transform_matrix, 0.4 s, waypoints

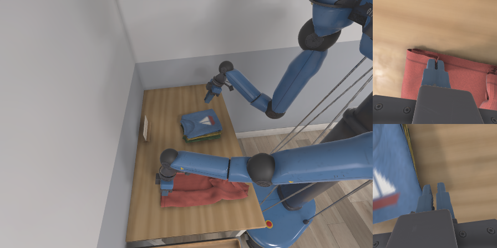R 399 -441 108, 42 0 -91, -1 -100 0, 10. L 680 47 32, 24 20 -95, -2 -98 -21, 2. Base. Camera 563 336 815, -2 -65 -76, -99 11 -6
right matrix: 0.909 -0.013 0.418 0.399 -0.012 -1.000 -0.004 -0.441 0.418 -0.001 -0.909 0.108; gripper: 0.010
left matrix: 0.970 -0.017 0.241 0.680 -0.066 -0.978 0.198 0.047 0.232 -0.208 -0.950 0.032; gripper: 0.002
base: 0.000 0.000 0.000

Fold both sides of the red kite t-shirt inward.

right matrix: 0.909 -0.013 0.416 0.388 -0.012 -1.000 -0.005 -0.454 0.416 -0.001 -0.909 0.103
left matrix: 0.970 -0.017 0.241 0.680 -0.067 -0.978 0.199 0.047 0.232 -0.209 -0.950 0.032
